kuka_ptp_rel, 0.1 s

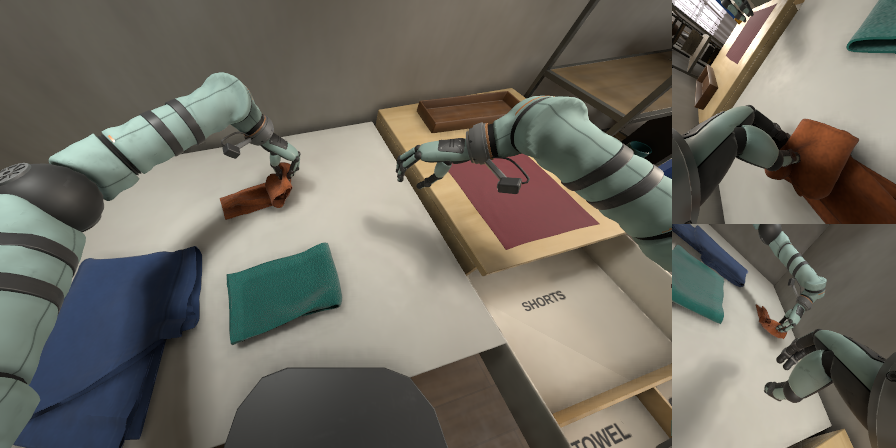R joints 58 67 -31 107 121 -66 -11, 537 -157 892, 9 25 -96, 31 91 26, 30, tips 12 18 104, 18 61 105, 3 61 105. L joints 86 47 -62 71 125 -83 -23, 622 125 818, -1 16 -99, -11 98 16, 3, tips 13 -27 105, 18 -43 106, 4 -42 107. Torso joints 140. Base. Head 0 42. Camera 214 -1 1233, 54 0 -84, 0 -100 0

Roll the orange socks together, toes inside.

R: GRIP(29.7)
L: PTP_REL {A1 -0.98, A2 1.10, A3 0.85, A4 0.94, A5 0.59, A6 1.38, A7 -0.87}
L: GRIP(0.0)
